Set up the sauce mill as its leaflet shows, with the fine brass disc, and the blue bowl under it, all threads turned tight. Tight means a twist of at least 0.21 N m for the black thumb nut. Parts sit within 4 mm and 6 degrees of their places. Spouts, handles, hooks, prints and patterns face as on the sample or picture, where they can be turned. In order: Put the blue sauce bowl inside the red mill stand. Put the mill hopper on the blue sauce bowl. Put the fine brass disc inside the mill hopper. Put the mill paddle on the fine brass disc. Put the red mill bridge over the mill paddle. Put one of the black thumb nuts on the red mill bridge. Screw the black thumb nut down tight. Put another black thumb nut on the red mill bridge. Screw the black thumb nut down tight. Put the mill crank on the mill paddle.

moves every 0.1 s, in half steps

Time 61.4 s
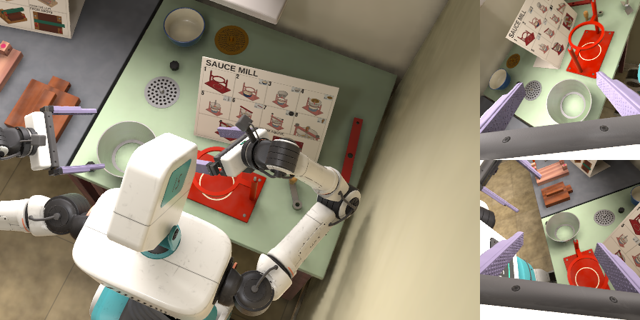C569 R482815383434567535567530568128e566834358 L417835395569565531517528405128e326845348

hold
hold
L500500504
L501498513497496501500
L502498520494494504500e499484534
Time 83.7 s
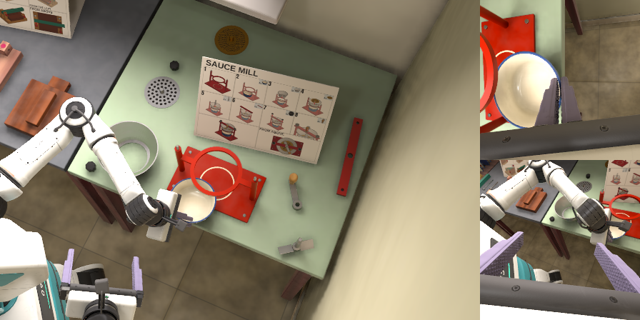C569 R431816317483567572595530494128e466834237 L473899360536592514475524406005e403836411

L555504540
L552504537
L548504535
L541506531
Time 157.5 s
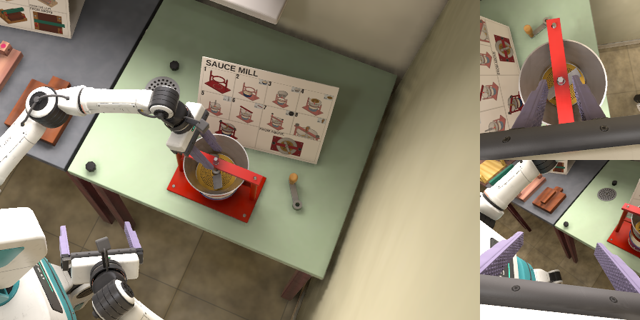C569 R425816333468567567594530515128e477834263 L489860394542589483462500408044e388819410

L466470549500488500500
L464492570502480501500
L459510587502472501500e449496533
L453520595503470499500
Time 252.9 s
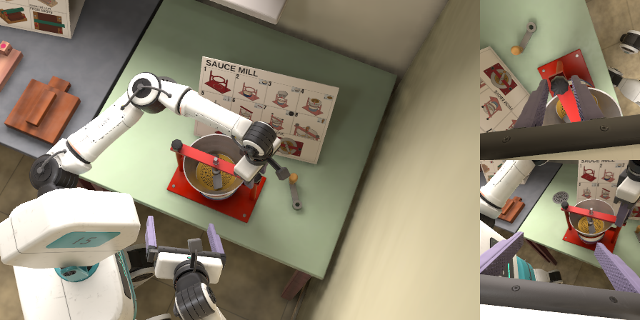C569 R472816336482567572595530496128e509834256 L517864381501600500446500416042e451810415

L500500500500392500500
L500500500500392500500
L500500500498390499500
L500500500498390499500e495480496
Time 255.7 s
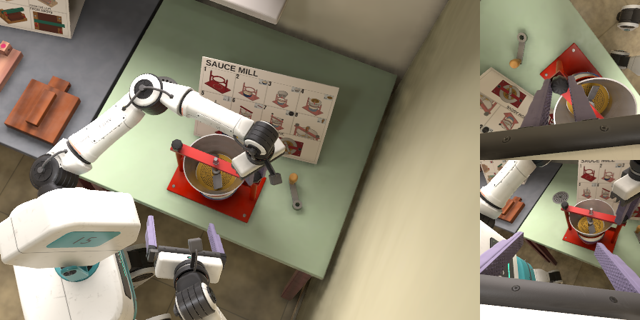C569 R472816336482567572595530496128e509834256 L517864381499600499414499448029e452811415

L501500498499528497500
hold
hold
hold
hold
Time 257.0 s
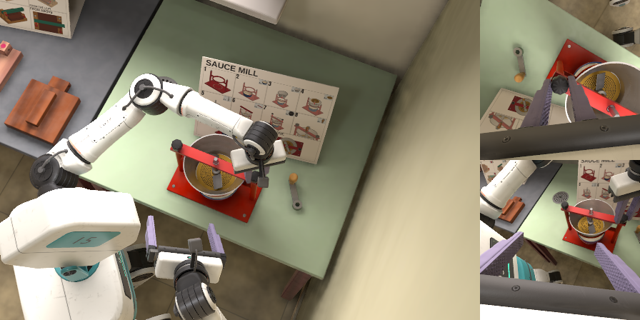C569 R472816336482567572595530496128e509834256 L517864381500600499403500476029e452812415

hold
hold
hold
hold
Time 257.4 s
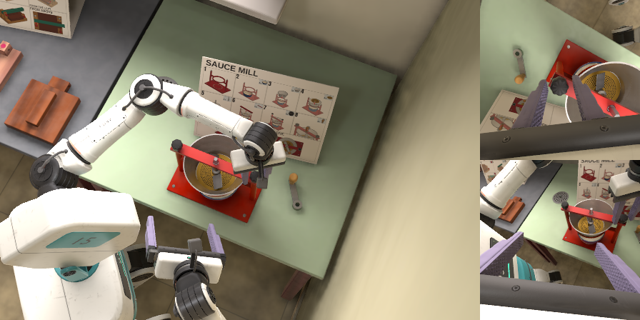C569 R472816336482567572595530496128e509834256 L517864380500600499402500478044e452812415

hold
hold
L500500500500462500500
L500500500500422500500
L500500500500408500500
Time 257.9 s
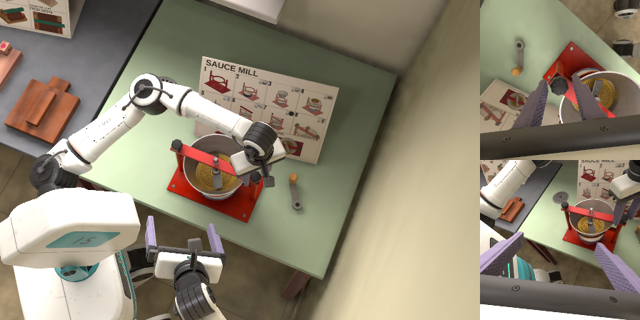C569 R472816336482567572595530496128e509834256 L517864380500600499412500452044e452812415

L502500501500408500500
L502498501500408500500
L500498500500406500500e494484498
L500500500500406500500
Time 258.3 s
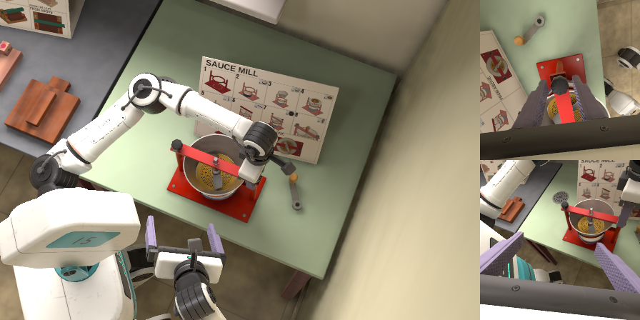C569 R472816336482567572595530496128e509834256 L517864381500600500464500407044e451809415

L500500500500412500500
L500500500498430499500
L500500500500452500500
L499500502500476500500
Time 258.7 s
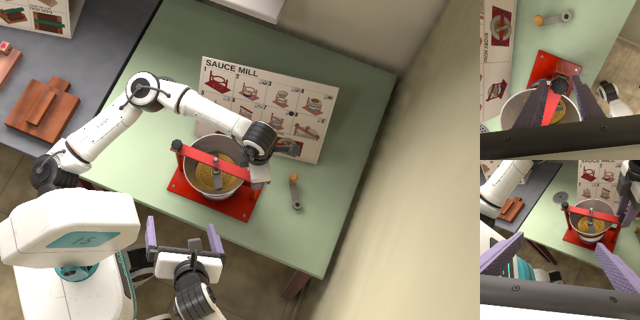C569 R472816336482567572595530496128e509834256 L517864381501600500516499401044e450808415

L500500500
hold
hold
L500482500
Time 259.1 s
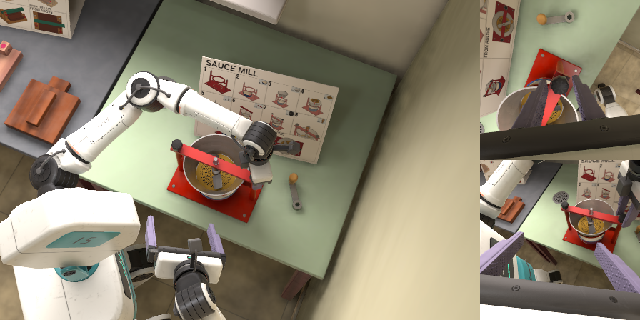C569 R472816336482567572595530496128e509834256 L517864381501600499519499402044e450808415

L502466501500500500500
L507464503500498500500
L519474506503494499500
L539490515504488495500
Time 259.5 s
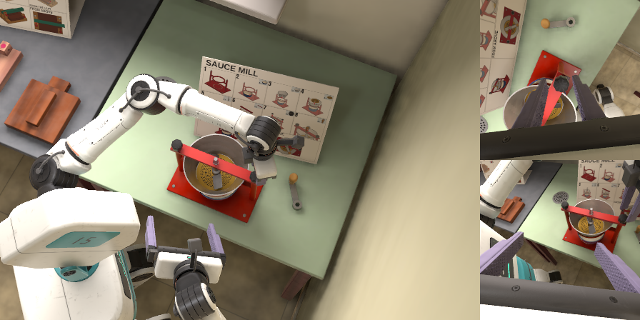C569 R472816336482567572595530496128e509834256 L520857382502600501522500402044e451805412

L558504522505484493500
L571524528506480492500
L576540530507476488500
L571558528508474486500
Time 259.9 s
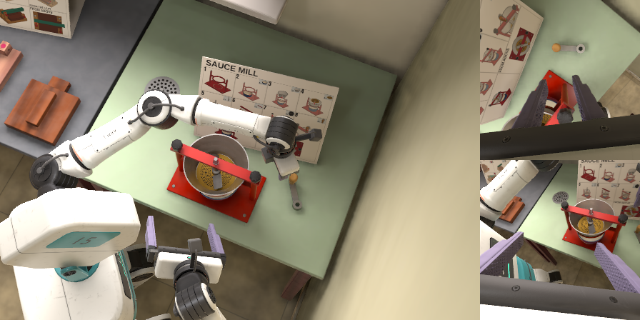C569 R472816336482567572595530496128e509834256 L535863387508600505537502407044e458808404

L559574525508474486500
L544586519508474486500
L531590513506474485500
L520586509506476485500
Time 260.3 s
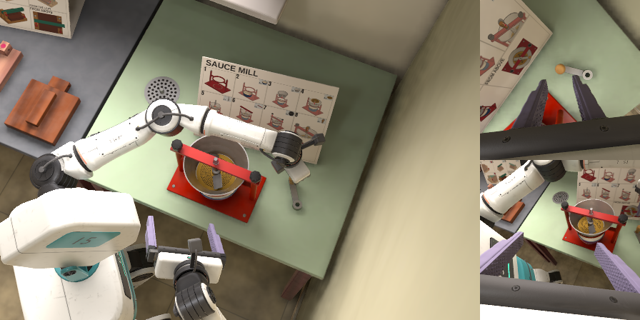C569 R472816336482567572595530496128e509834256 L544882391516598513555502416044e461817402

L512576507505480487500
L507558503502486490500
L504538502500490494500
L502516501
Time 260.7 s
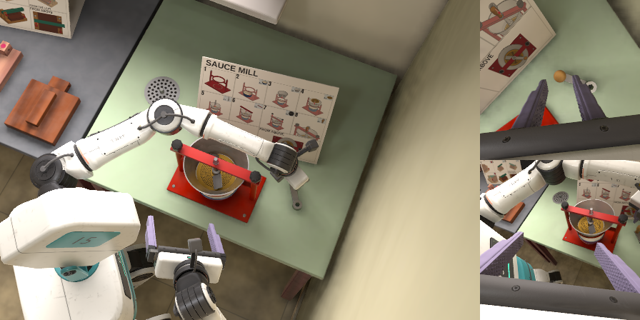C569 R472816336482567572595530496128e509834256 L545893392520597516563500422044e461822405

L500504500
hold
hold
L504518502
L507538505
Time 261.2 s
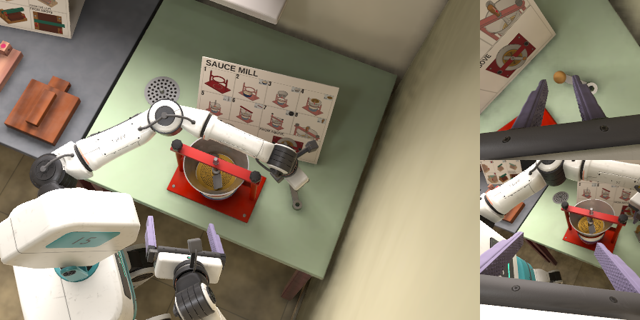C569 R472816336482567572595530496128e509834256 L546896392520597516563500422044e461823405

L508546508
L508540508
L507534505
L505526504
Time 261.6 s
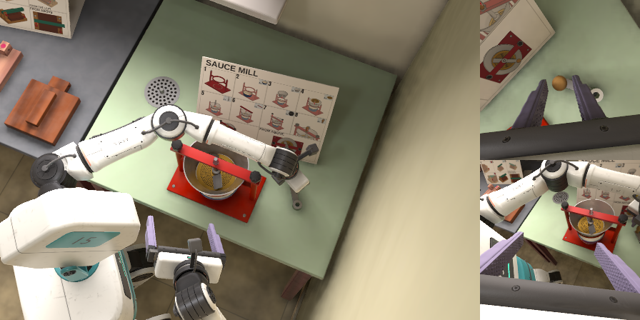C569 R472816336482567572595530496128e509834256 L547904393520597516563500422044e462828404

L503514503
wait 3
L500500500500500500460
L500500500500500500460
L500500500500500500460
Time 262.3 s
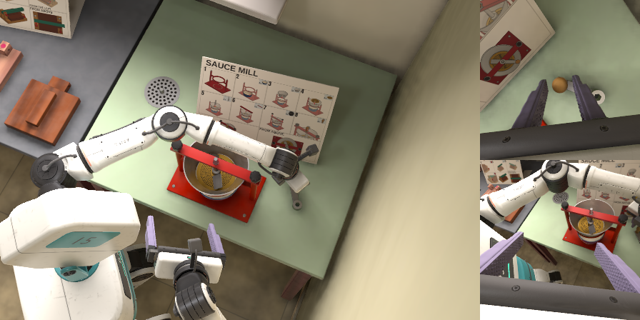C569 R472816336482567572595530496128e509834256 L547905394520597516563500422044e463829404

hold
hold
L500500500500500500471
hold
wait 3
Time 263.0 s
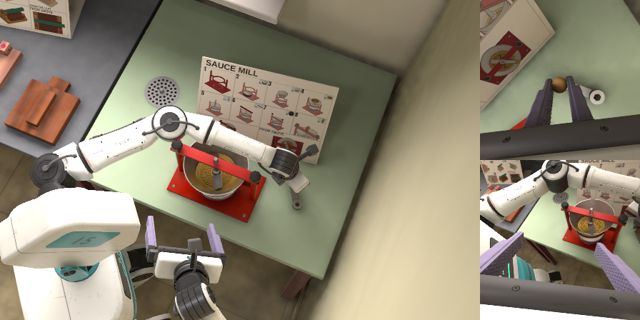C569 R472816336482567572595530496128e509834256 L547905394520597516563500422024e463829404

L501478498
L502458496500504500500
L505450489500516500500
L506454481500526500500
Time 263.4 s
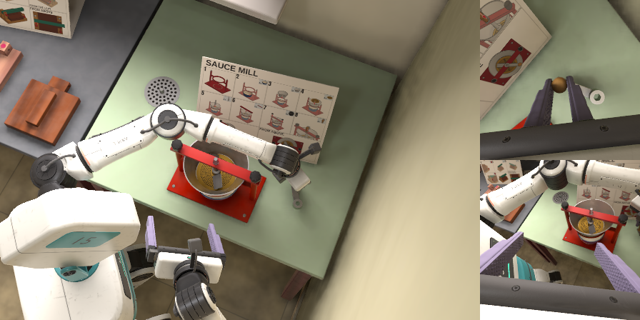C569 R472816336482567572595530496128e509834256 L548897392521597515557500418024e462826404

L506462476500532500500
L506466474500536500500e496480500
L505470474500538500500
L503468473500538500500
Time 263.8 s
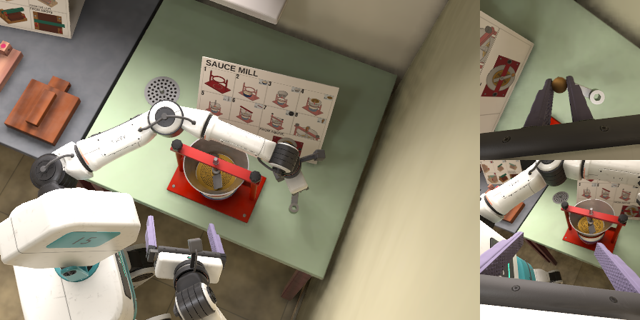C569 R472816336482567572595530496128e509834256 L549890386524597509532501405024e461822404

L498470473500538500500
L496468472498538499500
L496468474498536499500
L494468474500536500500
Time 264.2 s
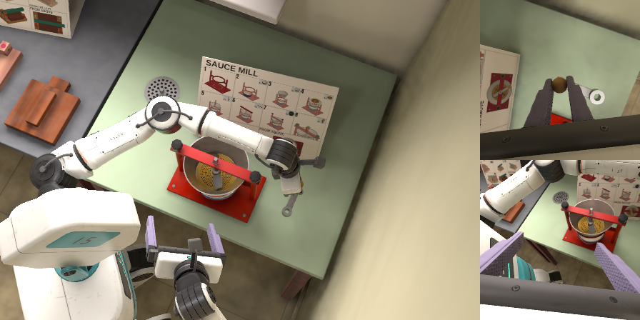C569 R472816336482567572595530496128e509834256 L548883381526596501505500400024e460819405

L489470474500538500500
L489470474500538500500
L487472475499538502500
L484470476499536502500
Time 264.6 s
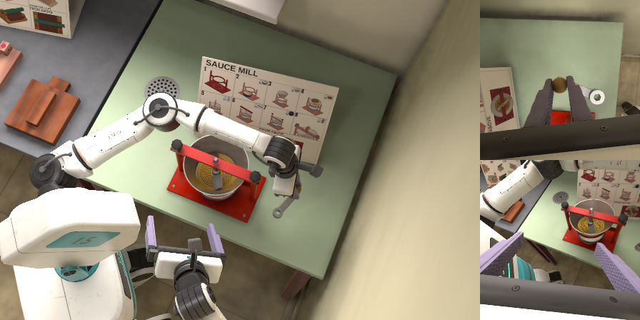C569 R472816336482567572595530496128e509834256 L546877375525597494476500403024e459818406

L484470476500536500500
L481472477500538500500
L480474476500538500500
L480472476498536499500
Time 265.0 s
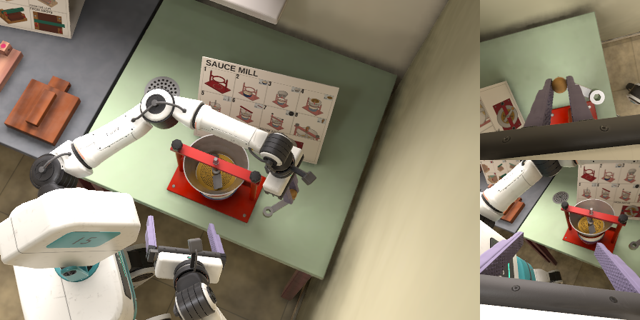C569 R472816336482567572595530496128e509834256 L542871370523597487450501414024e458816408

L478472480499536502500
L476472479499538502500
L476474479500538500500
L474474480500538500500
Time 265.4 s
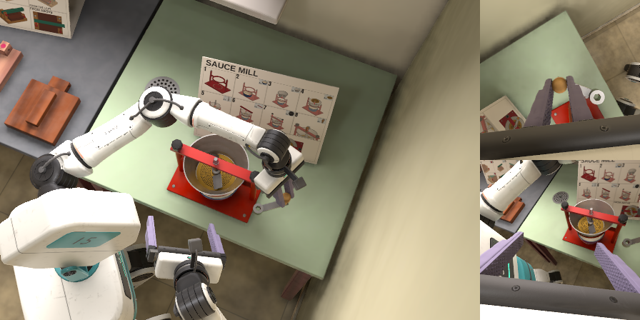C569 R472816336482567572595530496128e509834256 L537865365518597482427501431024e457814408

L471474481500538500500
L473476482500536500500
L472476484499536502500
L469476485499538502500
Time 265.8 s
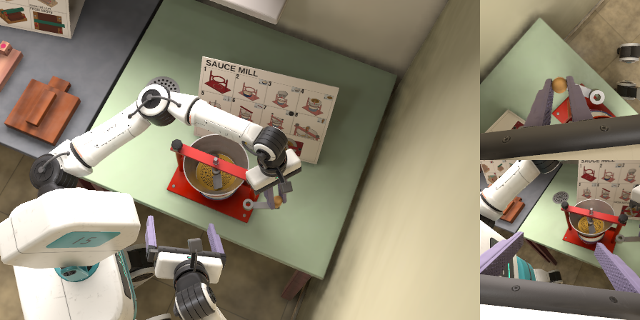C569 R472816336482567572595530496128e509834256 L530860362512597477411500454024e456813409

L468476484500538500500
L467478486500538500500
L466478488499538502500
L467478490499536502500
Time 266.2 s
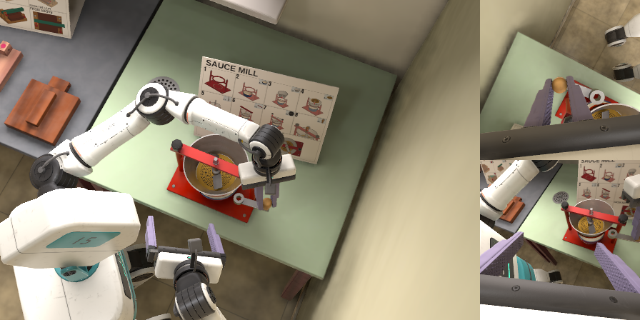C569 R472816336482567572595530496128e509834256 L523855359505597474402500482024e456812409

L465478490500536500500
L465480492500538500500
L464482493499538502500
L463484495499536502500e495490502
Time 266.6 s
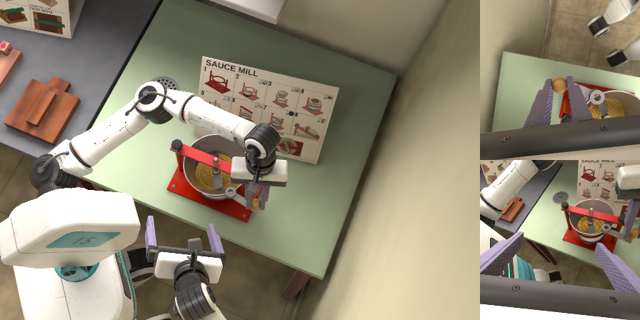C569 R472816336482567572595530496128e509834256 L515851357498596474401500510024e455811410

L462484497500536500500
L461484501500538500500
L462486503500538500500
L461488505499538502500e491488505
